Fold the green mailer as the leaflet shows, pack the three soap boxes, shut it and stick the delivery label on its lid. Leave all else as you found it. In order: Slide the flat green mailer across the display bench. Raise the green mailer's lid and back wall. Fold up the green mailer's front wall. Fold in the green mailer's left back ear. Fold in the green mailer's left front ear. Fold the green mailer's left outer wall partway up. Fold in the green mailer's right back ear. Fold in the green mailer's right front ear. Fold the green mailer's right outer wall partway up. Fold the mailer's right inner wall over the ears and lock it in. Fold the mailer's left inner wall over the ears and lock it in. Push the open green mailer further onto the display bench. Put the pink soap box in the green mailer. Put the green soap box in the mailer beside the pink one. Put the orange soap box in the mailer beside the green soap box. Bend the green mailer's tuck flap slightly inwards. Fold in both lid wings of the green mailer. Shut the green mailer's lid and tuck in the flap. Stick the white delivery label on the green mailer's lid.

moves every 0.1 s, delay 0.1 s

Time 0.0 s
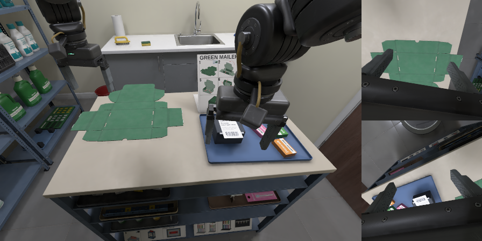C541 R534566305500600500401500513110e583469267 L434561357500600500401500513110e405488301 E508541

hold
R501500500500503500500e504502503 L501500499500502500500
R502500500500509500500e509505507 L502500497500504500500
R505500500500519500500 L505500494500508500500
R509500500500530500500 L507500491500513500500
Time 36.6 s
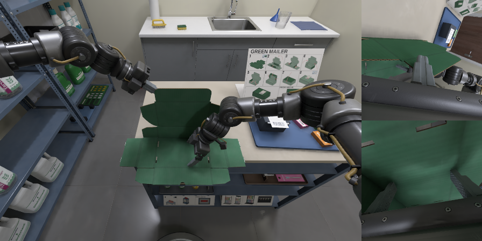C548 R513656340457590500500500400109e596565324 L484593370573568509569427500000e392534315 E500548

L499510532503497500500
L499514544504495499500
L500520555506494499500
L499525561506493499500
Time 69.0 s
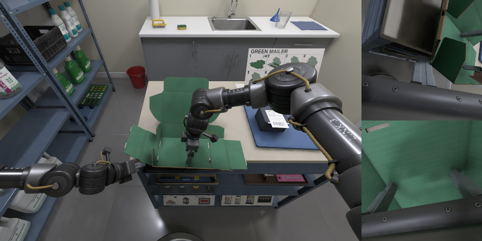C548 R512656344488599501496500400110e572557329 L464653325549567556582442498000e367585283 E500548

L501501501
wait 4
L501500502
hold
hold
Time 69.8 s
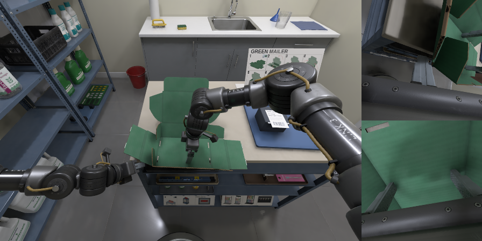C548 R512656344488599501496500400110e572557328 L464653325548567556582443498000e367586282 E500548

hold
R502507498500498500460 L499498496498502501500
R504502498500498501460 L497494491496503502500
R509492498501495502460 L496486485491503503500
R515481500502492505460 L496478481487501503530e501459523
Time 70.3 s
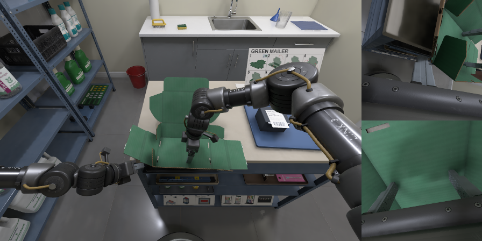C548 R514655342487599500498500400089e574556328 L463651322549571551583444498000e366581283 E500548

R523473501504487508460 L499469481483499503500
R531472501505484511460 L501463484480496504500
R538474502507480513460e568481485 L504460491477491504500
R544476503508477515460 L508459500475486505500
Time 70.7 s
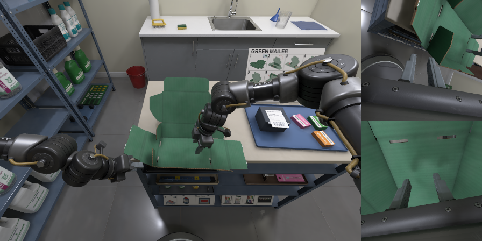C548 R522646343477597503514506401039e588551327 L463639316546581537584447512030e368566294 E500548

R547479504509473515469 L514463508474481505540
R545483506510471515500 L520470516474478505540
R540488509512470513500 L526479523476475505540e558451530
R535494512513470510500 L531488531478473506540
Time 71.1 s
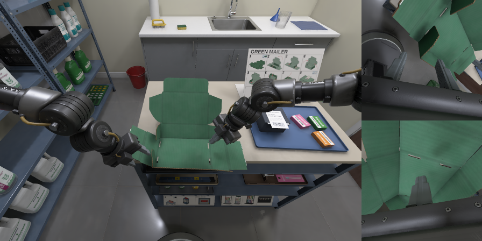C548 R539639345457590503545524414000e614547317 L468627320535592519579461548066e385540311 E500548

R531499514515470508500e523500484 L534496535481472506537
R528500516515470508500e515497490 L537499536482471505500
R528502516516470508500 L537504533484470505500
R528502516516470507500 L537510528487470505500
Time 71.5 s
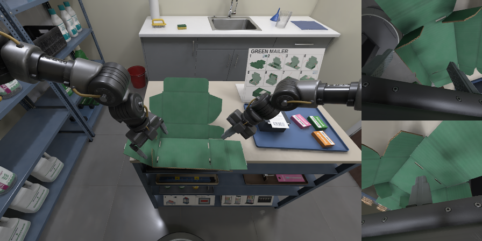C548 R552639351445584500572547448000e626547309 L484625334522597503552485584110e413531322 E500548

R527503516516471507500 L537518523490470506500
R523503519515473506500e499509503 L535525518493471506500
R517505525513478506500 L530532514496475505500
R509508531511485505500 L522539509497480504500
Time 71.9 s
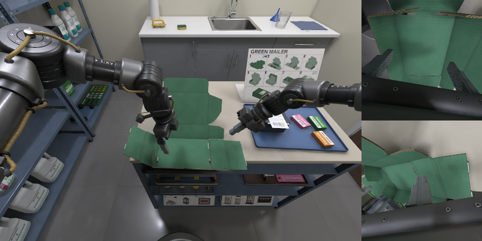C548 R562639359439579495579560486000e625549310 L497634342514599499517499599110e433538327 E500548

R501511538509493504500 L513544506499487503500
R493514542507498503500 L506546503500493501500
R487517541505502502500 L502542502e511528501
R484520534504503502500 L500535500
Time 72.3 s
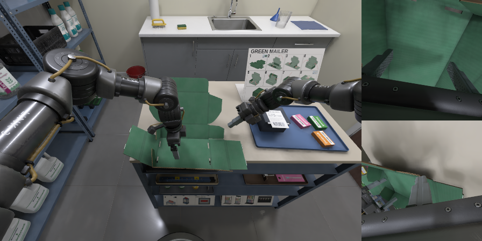C548 R561643372436577498577564497000e618554314 L501648343512599499505500600110e440549328 E500548

R483521524 L500527500500500500500
R484520514502502501500 L500519499
R485516507 L500512500
R489513503 L500512499
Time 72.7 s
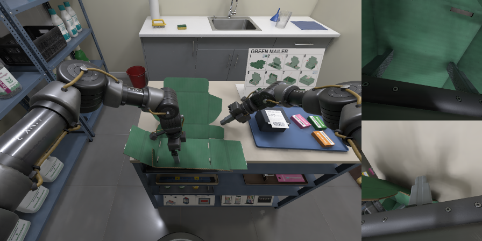C548 R555651380434575502575566497000e607563320 L501656344512599500504500600109e443555328 E500548

R493509502 L500513499
hold
hold
hold
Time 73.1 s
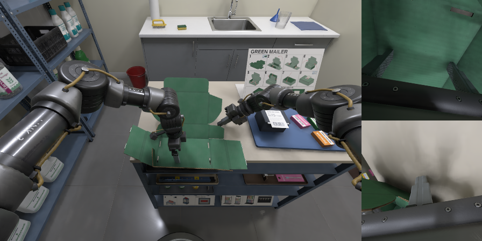C548 R553653381434575503575566497000e604566321 L501656345512599500504500600109e443556328 E500548

hold
hold
R501502503
R501502504
hold
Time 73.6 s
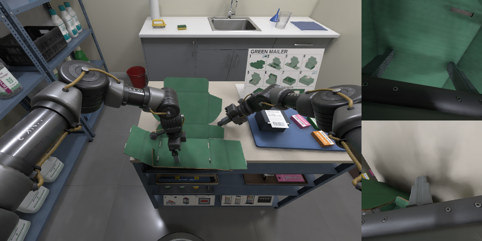C548 R553653381434575503575566497000e604566321 L501656345511599500504500600109e443555328 E500548

R500502503
hold
hold
R500501498
R500501494
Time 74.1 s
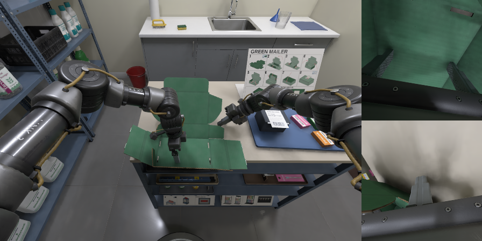C548 R553653381434575503575566497000e604567321 L501656345511599500504500600109e443555328 E500548

R501501487
R502502480501501500500
R502500474
R501499470502502500500
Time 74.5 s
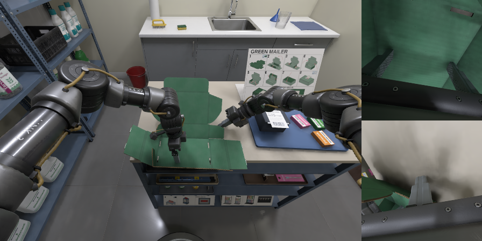C548 R553654375435576504575566497000e613564317 L501656345512599500504500600109e444555328 E500548

R498496470502502499500
R495499466502502497500
R490498468503503495500e520487488
R485491476505504495500
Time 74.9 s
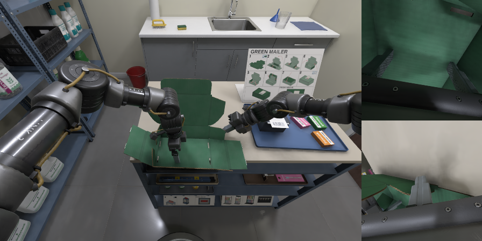C548 R553651365436576508576564497000e622561312 L501656345511599500504500600109e443556328 E500548

R481486482506505493500
R478488485508506492500
R474491490510507492500
R471494495512508492500
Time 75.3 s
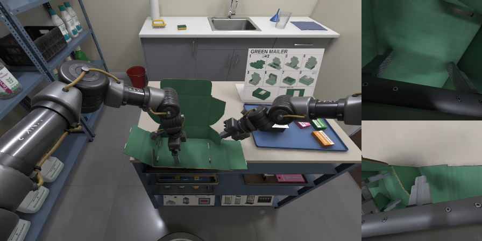C548 R546647356444581519582558497000e626556310 L501656345511599500504500600109e443555328 E500548

R469498501512508493500
R468502505512508495500
R469508510512508497500
R471512515512507499500e472518514
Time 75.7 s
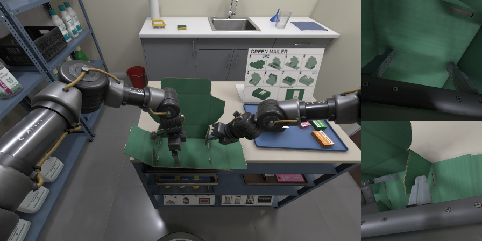C548 R535646355454581537586550496000e619557314 L501656345511599500504500600109e444555328 E500548

R477515517510506500500e474519511
R483515517508505500500e480519507
R489513514505503500500
R494509510503502500500
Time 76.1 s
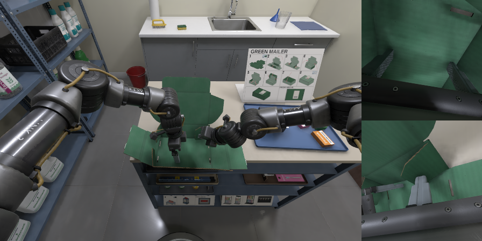C548 R525650360459575553586550496000e608565319 L501656344511599500504500600109e444555328 E500548

R500502504500500500500
R506496496497498500500
R516490490493496500500
R524488486490494501500
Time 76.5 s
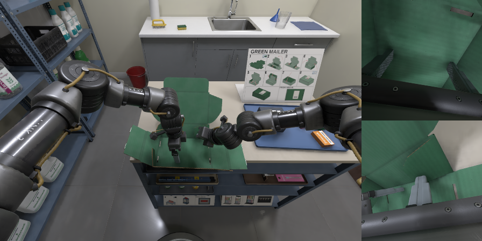C548 R526650360459575552587550496000e611564318 L501656345512599500504500600109e444556328 E500548

R533488486486492502500
R538491486484491504500
R540493484484490504500
R539495478485491504500e531484479
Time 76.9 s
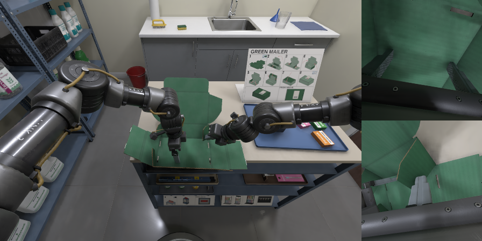C548 R536646355453580537586552496000e620558314 L501656345512599500504500600109e444556328 E500548

R537496469488493502500
R534497462490495500500
R528500462494496499500
R522502468497498499500
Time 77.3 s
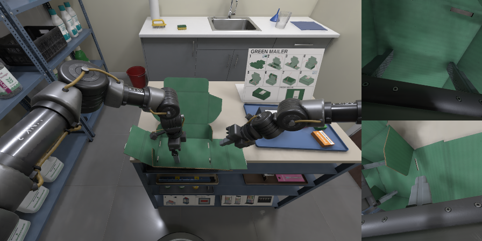C548 R550644343448583519584554496000e632552305 L501656344511599500504500600109e443555328 E500548

R518504472
R517506471500500498500
R518509462501501498500e523511471
R516513452502501498500
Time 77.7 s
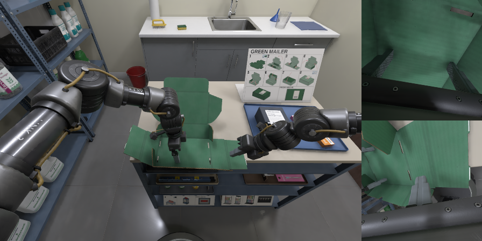C548 R558644331449584517585552496000e641552296 L501656345511599500504500600109e443555328 E500548

R508515448502501498500
R498515453
R495510471
R496505489
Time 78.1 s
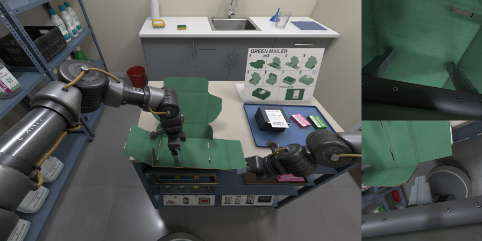C548 R561649312452585519587550497000e648558286 L501656345511599500504500600109e443555329 E500548

hold
hold
hold
R490505497
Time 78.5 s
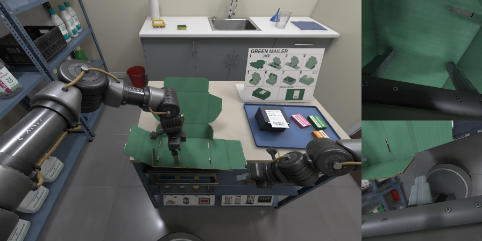C548 R560650308452585519587550497000e648560285 L501656344511599500504500600109e443555328 E500548

R480509495
R475510503
R479507518
R486504530499500500500
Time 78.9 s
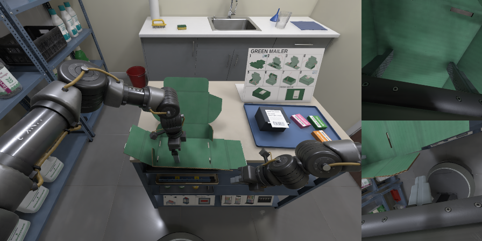C548 R553652308452585519587550497000e644563290 L501656345511599500504500600109e443555328 E500548

R493501535498499500500e484490521
R496497538497499500500
R496495537496498500500
R491493534496498500500
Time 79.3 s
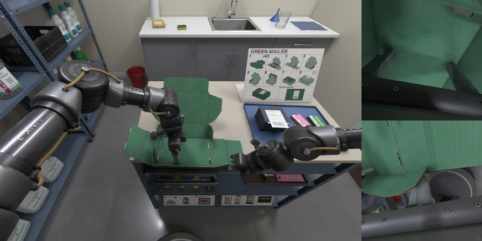C548 R550652320451586517587550496000e638561298 L501656345511599500504500600109e443555328 E500548

R485491531496498500500
R478491527497499500500
R472492522497499500500
R468495514497498500500
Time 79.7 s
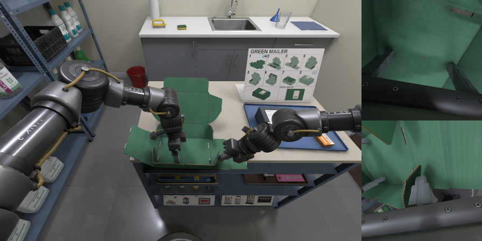C548 R544649331451586511587550496000e630557306 L501656345511599500504500600109e443555328 E500548

R466499507496498500500e468498523
R465503499495497501500e470501520
R467506493494496501500
R472508488493496501500
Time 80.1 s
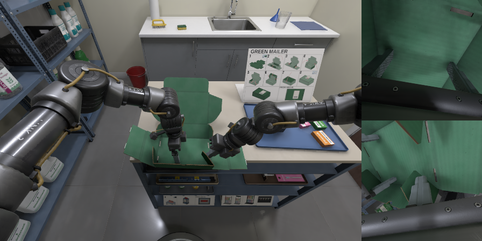C548 R531649332450587505587550496000e619557314 L501656344511599500504500600109e443555328 E500548

R478509486492496500500
R486509488493496500500
R491506493495497500500
R499502500498499500500
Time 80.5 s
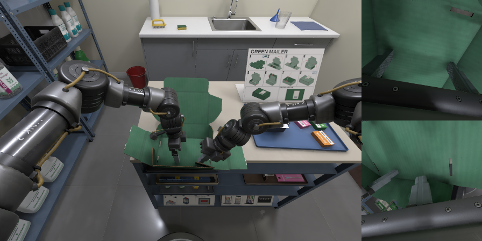C548 R523652327450586493587550496000e610560319 L501656344512599500504500600109e444555328 E500548

R506499506502501500500
R516495513506504500500
R525494516508505500500
R535493514509506500500
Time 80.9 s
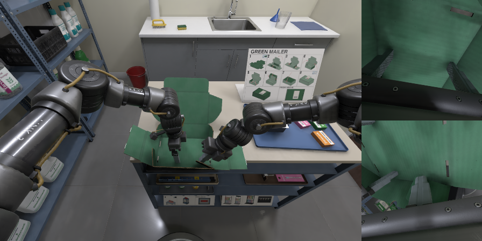C548 R526650329450587499587550496000e612559318 L501656344512599500504500600109e444556328 E500548

R541495508510505499500e538492477
R541498493510506498500e538495474
R536501480511506498500
R526504468512507497500
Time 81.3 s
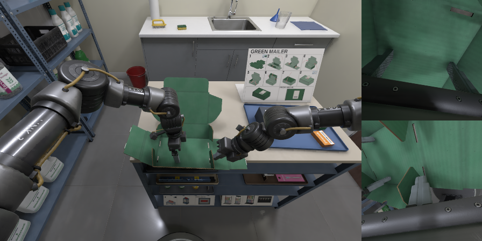C548 R541648329452587514587549496000e626557310 L501656344511599500504500600109e443555328 E500548

R518508465514508496500
R510513469516508496500
R505518479517509497500
R502523490517509497500
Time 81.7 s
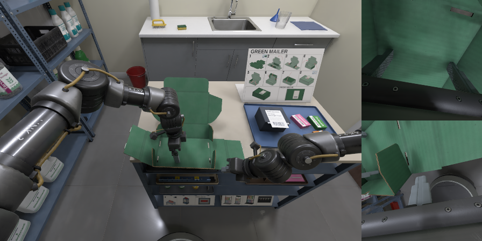C548 R547652316459583538589546497000e637569297 L501656345512599500504500600109e444555328 E500548

R501526499516508497500
R502527507514507497500
R503526514513507498500
R503521520511506498500e491543474
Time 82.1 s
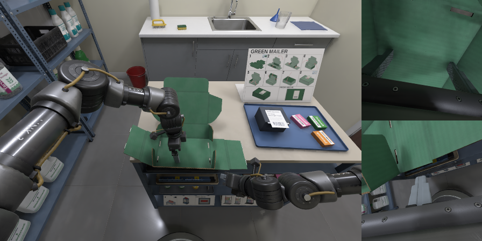C548 R547660315466577555590543496000e639588286 L501656345511599500504500600109e443555328 E500548

R502516522508504499500
R501509522506502500500
R500507517
R500503511502501500500
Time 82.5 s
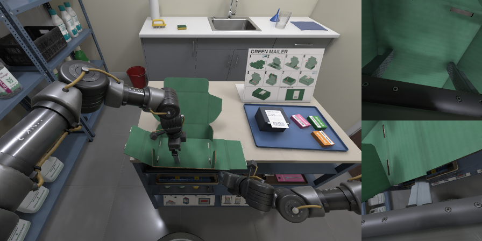C548 R548666322470571563591542496000e636599280 L501656344512599500504500600109e444555328 E500548

hold
R500501503
R500501502
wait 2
R500499502
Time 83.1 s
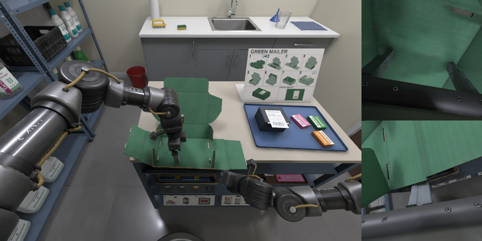C548 R548666323470570564591542496000e635600280 L501656345511599500504500600109e443555328 E500548

R501496501500500501500
R502490501500499502500
R503485501499499504500
R502479502498499507500
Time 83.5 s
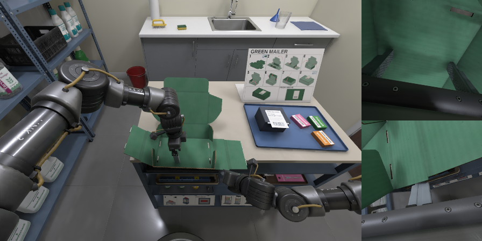C548 R549663323468570564590544497000e636599279 L501656345512599500504500600109e443555328 E500548

R500474504497498510500
R496470505495496513500
R492469507493495515500 L499513498
R487471508492494514500
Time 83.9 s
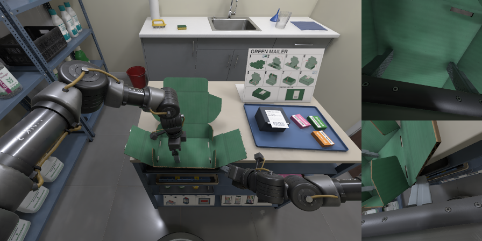C548 R548654323457568560583555498000e642589280 L501656345512599500503500600109e443556328 E500548

R482474509491494511500e500468521
R479477510493495507500e493473526
R477480510494496504500
R480487509496497502500
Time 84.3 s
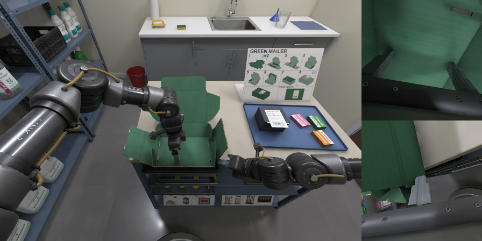C548 R541645325445567550577564497000e642577287 L501656345511599500502500600109e442555328 E500548

R489495506
R499500502
R507505500502501501500
R515513497504503499500
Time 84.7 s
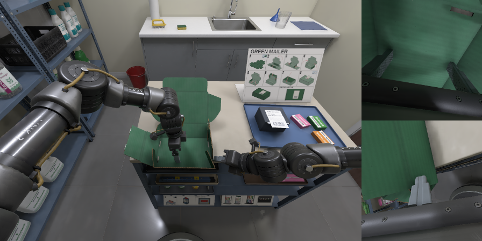C548 R539643326444568547576564497000e640574292 L501656345512599500503500600109e443556328 E500548

R520520495506505497500
R521522494507506495500
R519522494506505494500
R513518496504504494500
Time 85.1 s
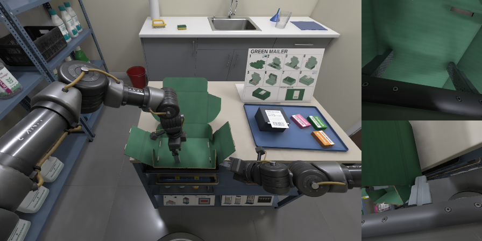C548 R547650324451567556579561497000e644583281 L501656345512599500503500600109e443556328 E500548

R508513498503502495500
R503506500501501498500
hold
hold
